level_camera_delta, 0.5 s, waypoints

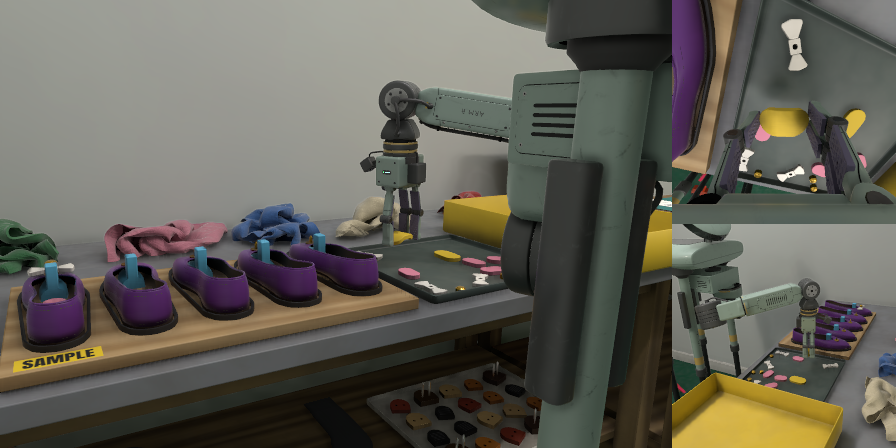R 122 226 994, 2 100 2, 65 -3 76, 60. Base. Camera 1131, 0 21 98, 100 -1 0

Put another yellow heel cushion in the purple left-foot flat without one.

R411450417518439492499
